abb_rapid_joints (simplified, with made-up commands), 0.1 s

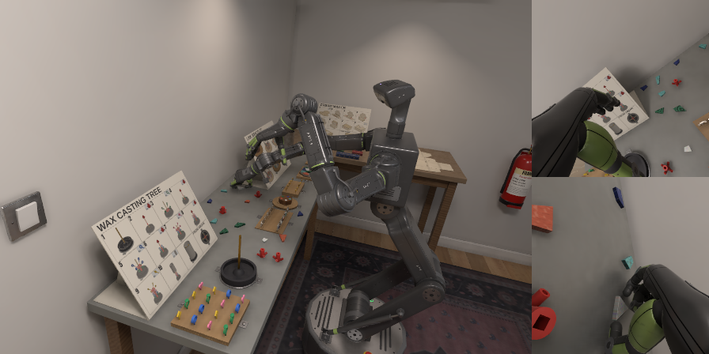R joints 78 5 -95 50 44 -48 22, 696 -40 4, 27 -38 -88, 82 57 1, 25, tips 16 19 107, 16 74 108, 6 43 74, -10 40 66, -22 39 60. L joints 83 68 -31 104 78 -110 27, 428 391 360, 1 0 -100, -100 -1 -1, 96, tips 15 12 123, 21 -106 124, 4 -106 125, -13 -107 122, -28 -104 102. Torso joints 418. Base. Camera 125 1364 736, 27 -87 -40, -94 -33 7
T_ROB_R: MoveAbsJ [77.5,5.4,-95.5,50.3,43.5,-48.2,22.2], v10, fine, tool0;
T_ROB_R: g_MoveTo 24.7;
T_ROB_R: Set_thumb [16.1,19.2,106.8];
T_ROB_R: Set_index [16.3,74.3,108.0];
T_ROB_R: Set_middle [6.4,43.3,73.9];
T_ROB_R: Set_ring [-9.8,39.8,66.0];
T_ROB_R: Set_little [-21.7,39.4,59.6];
T_ROB_L: MoveAbsJ [83.3,67.6,-31.2,104.4,78.0,-109.7,26.6], v10, fine, tool0;
T_ROB_L: g_MoveTo 96.0;
T_ROB_L: Set_thumb [15.0,12.0,123.1];
T_ROB_L: Set_index [21.1,-105.7,124.2];
T_ROB_L: Set_middle [4.0,-106.2,125.3];
T_ROB_L: Set_ring [-12.6,-106.9,121.5];
T_ROB_L: Set_little [-28.2,-104.4,102.2];
Set_torso [418.2];
Set_base [0.0,0.0,0.0];

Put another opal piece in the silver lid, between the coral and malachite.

T_ROB_R: MoveAbsJ [76.9,5.0,-95.5,49.4,43.2,-47.6,22.2], v40, fine, tool0;
T_ROB_R: g_MoveTo 24.5;
T_ROB_R: Set_thumb [16.3,19.2,107.5];
T_ROB_R: Set_index [15.8,74.2,107.8];
T_ROB_R: Set_middle [6.4,43.3,74.0];
T_ROB_R: Set_ring [-9.9,40.5,65.2];
T_ROB_R: Set_little [-21.5,39.4,59.7];
